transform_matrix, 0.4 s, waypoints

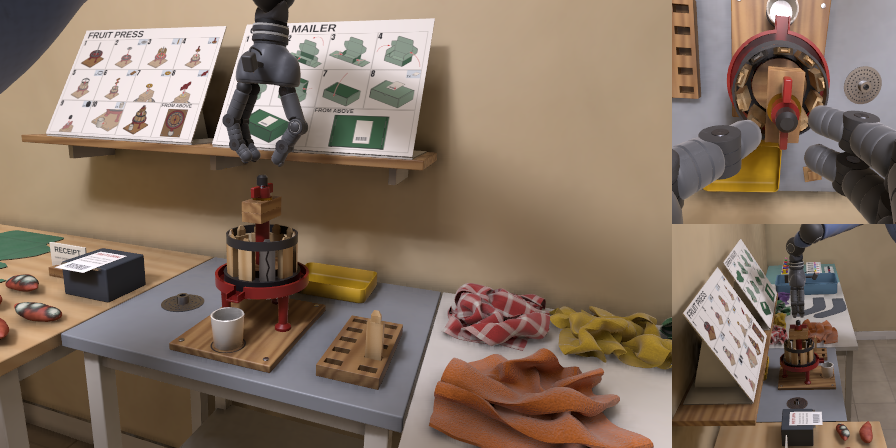R 706 -18 327, -3 5 -100, -30 95 6, 32, tips 0 -28 177, 15 26 178, -15 26 178. Base. Camera 141 -580 395, 79 56 -24, 59 -81 3
matrix: -0.954 -0.297 -0.027 0.706 -0.298 0.953 0.055 -0.018 0.010 0.060 -0.998 0.327; gripper: 0.032; thumb: 0.000 -0.028 0.177; index: 0.015 0.026 0.178; middle: -0.015 0.026 0.178
base: 0.000 0.000 0.000

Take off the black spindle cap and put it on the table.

matrix: -0.954 -0.297 -0.023 0.708 -0.298 0.952 0.068 -0.018 0.002 0.072 -0.997 0.285; thumb: 0.000 -0.028 0.176; index: 0.015 0.027 0.178; middle: -0.015 0.027 0.178
